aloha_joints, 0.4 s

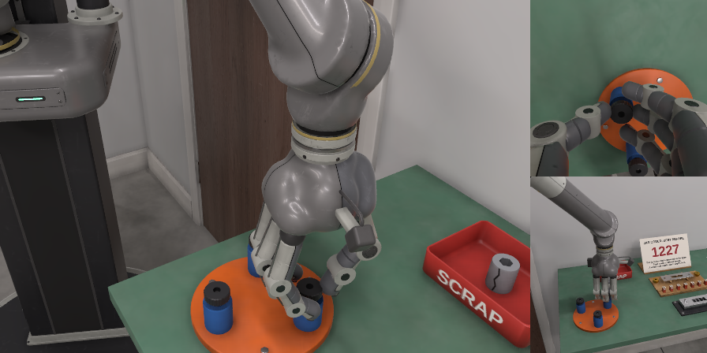R joints -56 40 -11 96 -4 52 110, 449 436 874, 0 0 -100, 13 -99 0, 24, tips 0 -21 176, 30 12 176, 0 26 179, -30 13 176. Torso joints 744. Base. Camera 881 323 1315, -82 11 -56, 13 99 1
[-0.978, 0.700, -0.184, 1.668, -0.070, 0.913, 1.917, 0.16, 0.000, -0.021, 0.176, 0.030, 0.012, 0.176, 0.000, 0.026, 0.179, -0.030, 0.013, 0.176, 0.744, 0.000, 0.000, 0.000]

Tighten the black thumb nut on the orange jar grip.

[-1.094, 0.721, -0.347, 1.668, 0.072, 0.937, 2.436, 0.06, 0.000, -0.011, 0.171, 0.030, 0.013, 0.176, 0.000, 0.016, 0.176, -0.030, 0.013, 0.176, 0.745, 0.000, 0.000, 0.000]
